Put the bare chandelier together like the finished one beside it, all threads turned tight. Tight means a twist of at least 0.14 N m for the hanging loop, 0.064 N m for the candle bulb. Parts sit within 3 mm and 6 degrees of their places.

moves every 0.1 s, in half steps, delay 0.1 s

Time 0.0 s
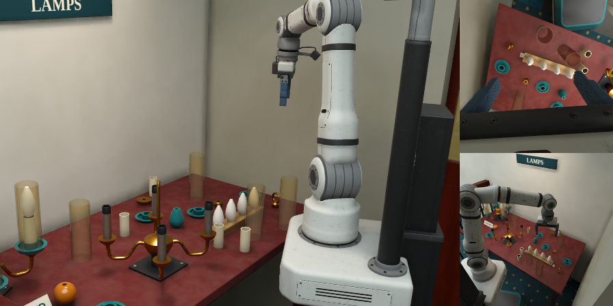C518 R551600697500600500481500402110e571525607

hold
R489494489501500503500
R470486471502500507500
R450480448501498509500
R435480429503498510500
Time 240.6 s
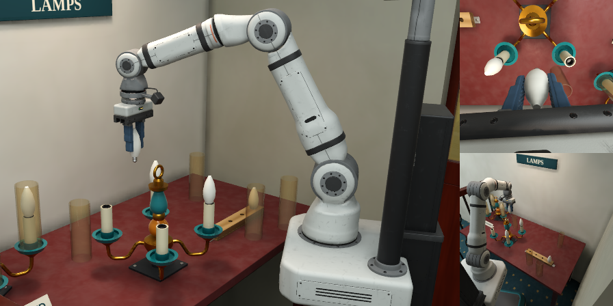C518 R438622618501600500456501410032e524538599

R437560443499468502500
R450578457500472500500
R472576474500480500500
R489560489499488502500
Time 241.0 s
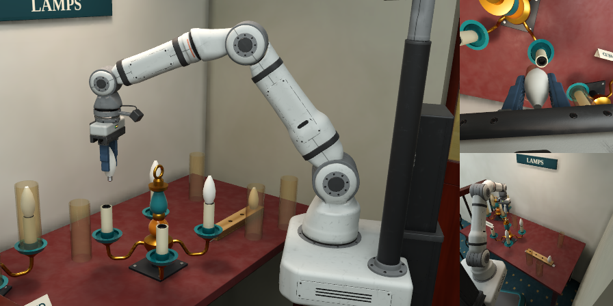C518 R427633607501600500476501403032e514545597

R501532498
R502510501
R500498500500500500500
R500498500
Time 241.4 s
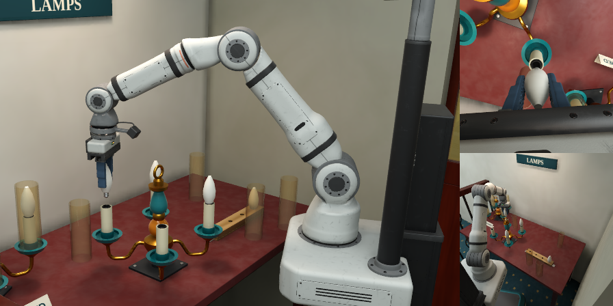C518 R425641606500600500481500402031e511547597

R500502500
R501512503497500501500
R501524503497500503500
R502528501
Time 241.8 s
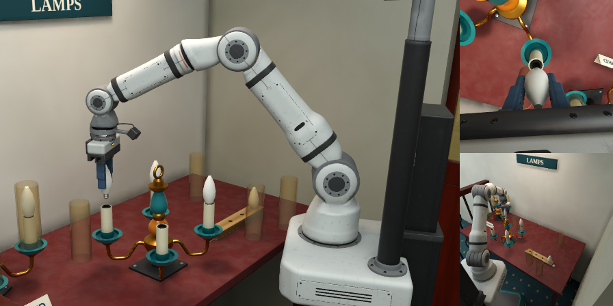C518 R425644606499600499481499402031e510547597

R502528501
R500526500
R500522500
R502514501
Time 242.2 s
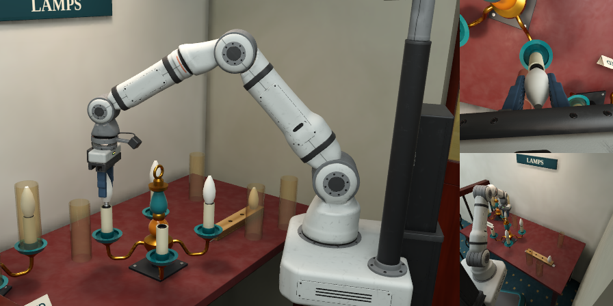C518 R425649606499600499481498402031e509549597

hold
hold
R503502499498546499500
R503502499498590499500
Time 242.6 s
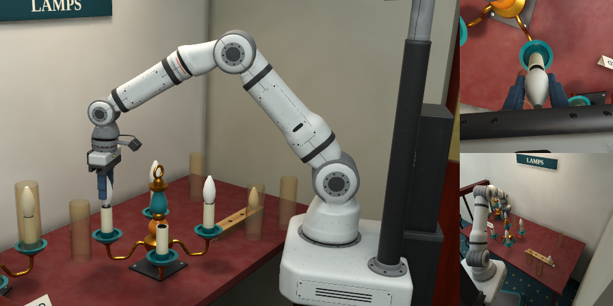C518 R425650606499600499469498405031e508549598

R503502499500610500500
R503502499500612500500
R501502498498612499500
R501502496498610499500
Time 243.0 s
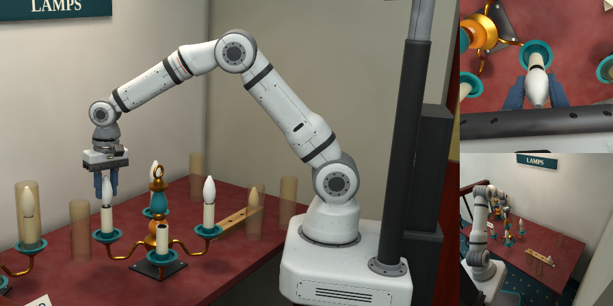C518 R425650606498600500415498447031e509549597

R501502496498610499500
R501502496498612499500
R500502496498612499500
R500502496500612500500
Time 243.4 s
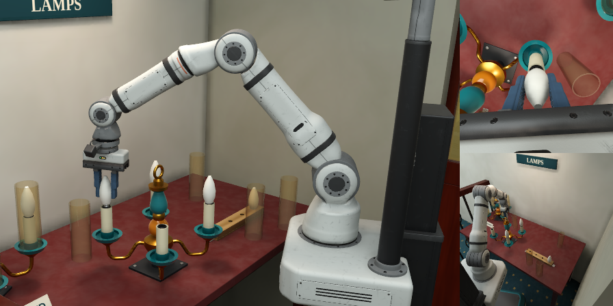C518 R426650606498600501406498535031e509549597

R500502496500612500500
R497502497498612499500
R497502497498612499500
R497502497499604502500
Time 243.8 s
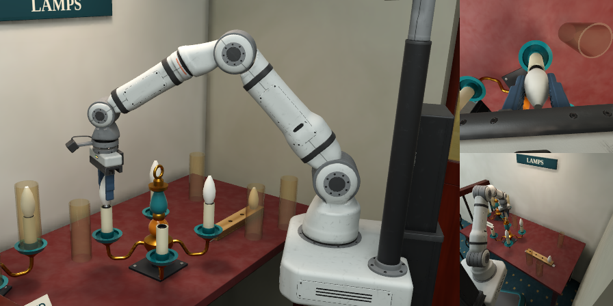C518 R426650606500600502453498588031e508549597

R497502497499566502500
hold
hold
R496500499500502500500
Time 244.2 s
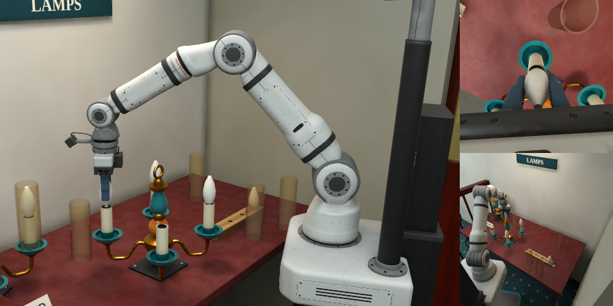C518 R426650605500600502490498599031e508549597

hold
hold
R500500500500500500500
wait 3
R498500499500498500513
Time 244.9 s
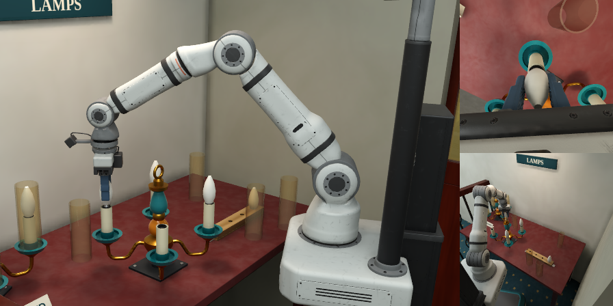C518 R426650605500600502491498600031e508549597

R496500499499488502500
R498500499499450502500
R498500499499410502500
R500500500500392500500
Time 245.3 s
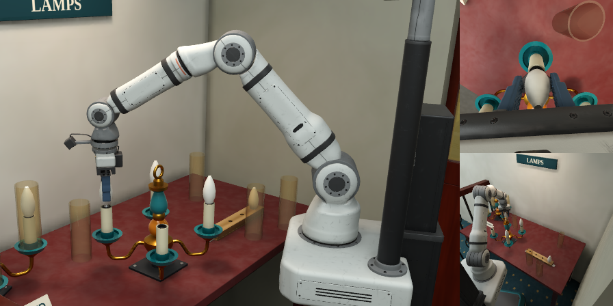C518 R425651605499600501466498594044e508549597

R502498501498388499500
R500500500498388499500
R499500502500388500500
R499498502500388500500
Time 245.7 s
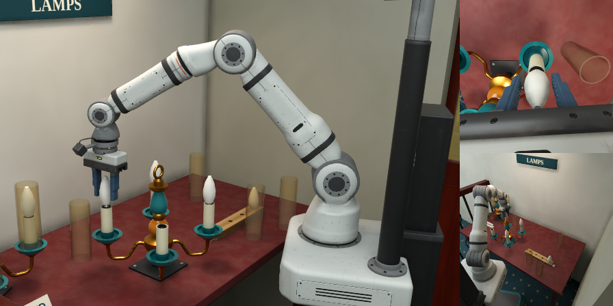C518 R425651606499600500404499529044e508549597

R500498500500388500500
R500500500500388500500
R500500500500386500500
R500498500501386498500
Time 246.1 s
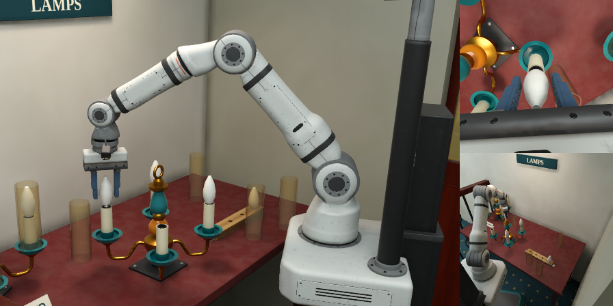C518 R425650606499600500409499458044e508549597

R500498500501388498500
R500500500500388500500
R502500501500388500500
R502500501500388500500
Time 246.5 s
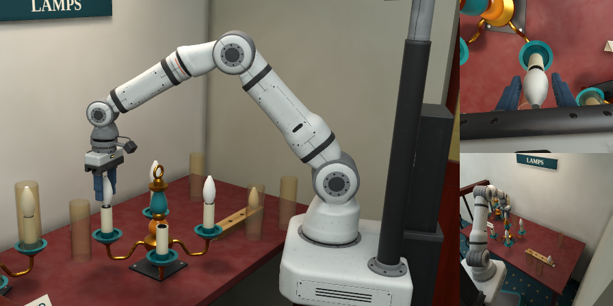C518 R425650606500600500480500402044e508549597

R500500500500388500500
R500500500500388500500
R500500500500388500500
R500500500499388502500
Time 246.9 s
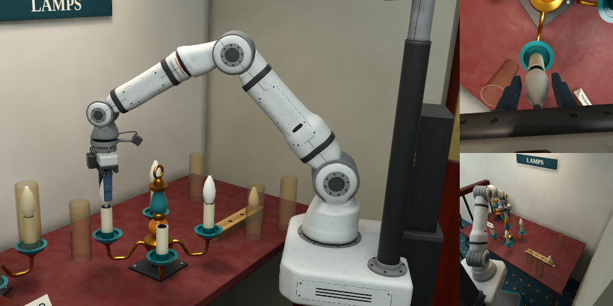C518 R425650606500600500550500413044e508549597

R500500500499388502500
R500498500502386501500
R500498500502386501500
R501500498500388500500
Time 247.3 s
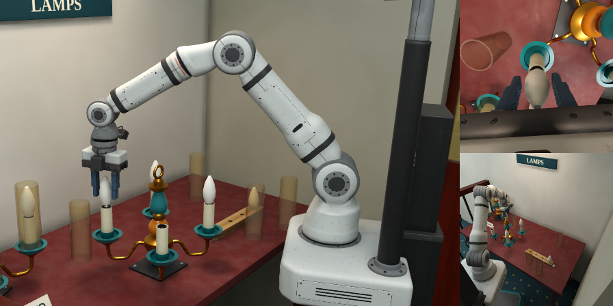C518 R425650606500600500599500489044e508549597

R500500500500388500500
R500500500500388500500
R500500500500388500500
R500500500500388500500
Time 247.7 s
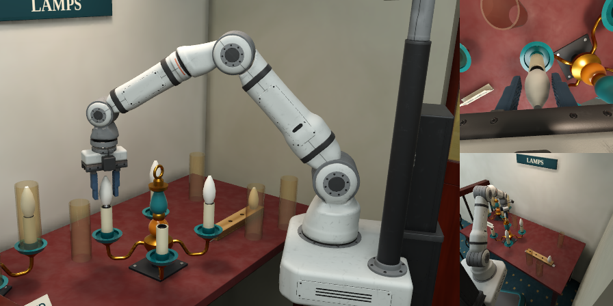C518 R425650606500600500582500558044e508550597

R502498501500394500484
R503498499499432502500
R501500498499480502500
R500500500500540500500
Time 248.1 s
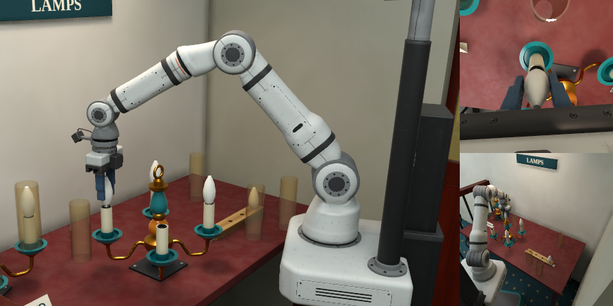C518 R425650606499600500534500594034e508549597

R498500499500586500500
R498500499500608500500
R498500499500614500494
R498500499500616500500
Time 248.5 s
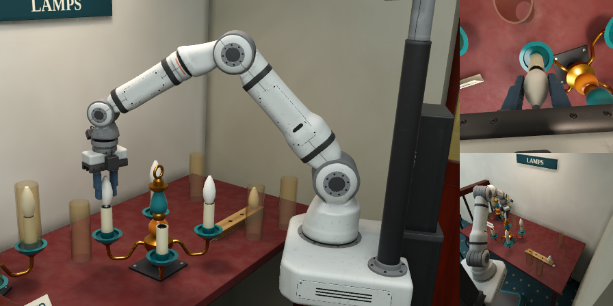C518 R425650606500600500581500558033e508549597

R498500499500616500500
R498500499500614500500
R498500499500614500500
R498500499500614500500
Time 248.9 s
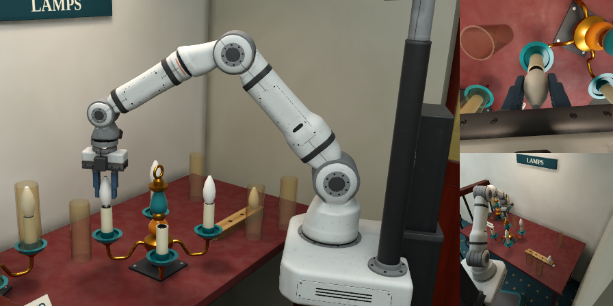C518 R425650606500600500598500479033e508549597

R498500499498614499500
R498500499498614499500
R498500499500614500500
R498500499500616500500
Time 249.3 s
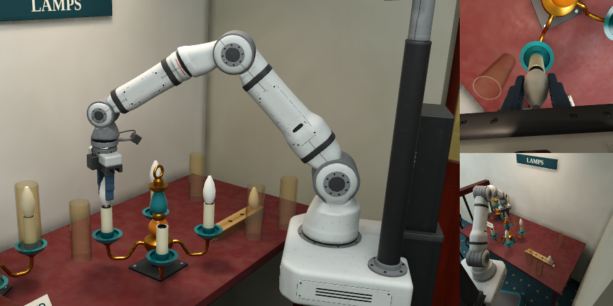C518 R425651606500600500541500409033e508549597

R498500499498616499500
R500500500498614499500
R500500500500614500500
R500500500499614502500
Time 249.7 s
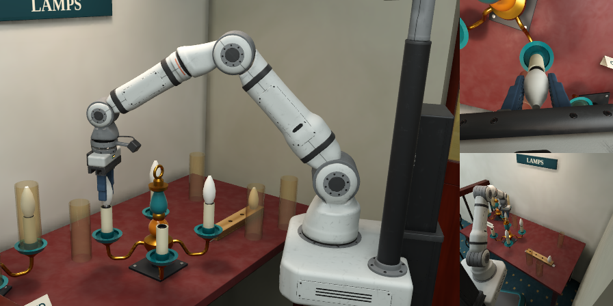C518 R425651606500600500459500409033e508549597

R500500500499614502500
R500500500500612500500
R500500500500612500500
R500500500500612500500
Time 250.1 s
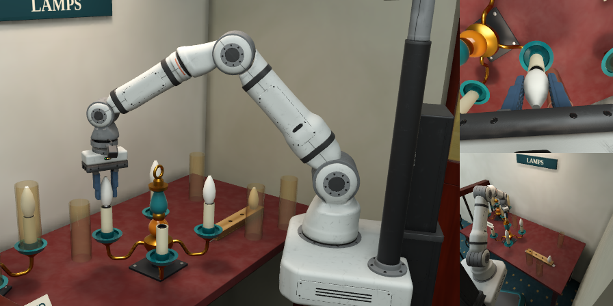C518 R425651606500600500405500469033e508550597

R500500500499612502500
R500500500499612502500
R500500500500612500500
R500500500500614500500
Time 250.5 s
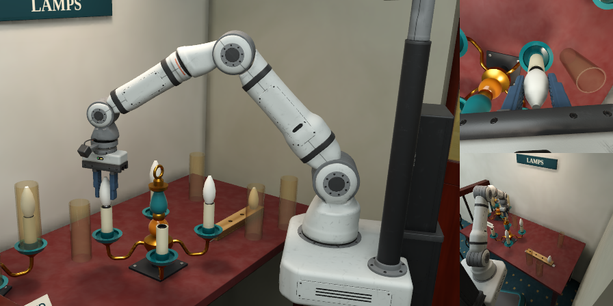C518 R425651606500600500408500540033e508549597

R500500500500614500500
R500500500500612500500
R501500498500604500500
R501500498500566500500
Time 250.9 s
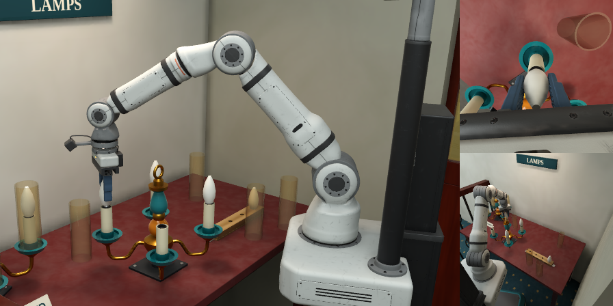C518 R425651606500600500467500594033e508550597

R501500498500524500500
R501500498500504500500
hold
R499500497500498500511
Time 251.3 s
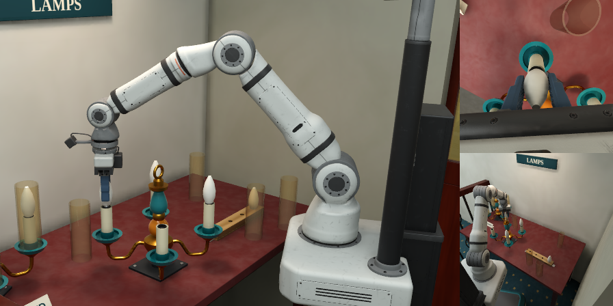C518 R425651606500600500487500599033e508549597

hold
R501500498500488500500
R502500501500450500500
R501498503500410500500
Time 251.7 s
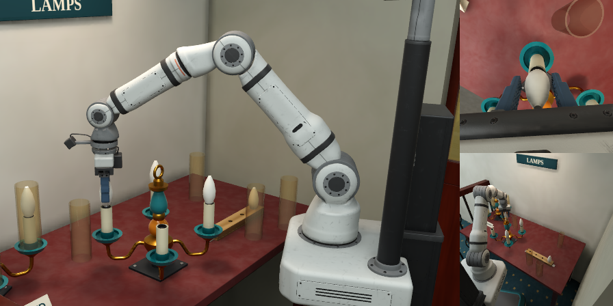C518 R425651605500600500479500598044e508550597

R500500500500392500500
R500500500500390500500
R500500500500388500500
R500498500500388500500
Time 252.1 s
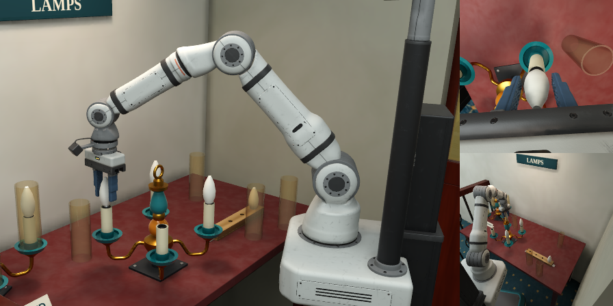C518 R425651605500600500416500554044e508550597

R500500500500388500500
R500500500500388500500
R502500501500390500500
R502498501500390500500
